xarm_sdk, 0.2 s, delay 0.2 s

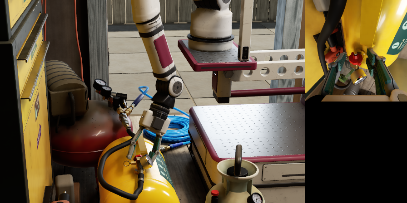R 659 347 303, 42 35 -84, -89 -2 -45, 54. Camera 781 1773 1015, -11 -93 -34, -99 11 0
arm.set_servo_cartesian([658.5, 346.7, 303.2, -151.7, 17.9, -79.5])
arm.set_gripper_position(386)

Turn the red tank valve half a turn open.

arm.set_servo_cartesian([660.2, 347.6, 304.2, -170.1, 19.9, -85.2])
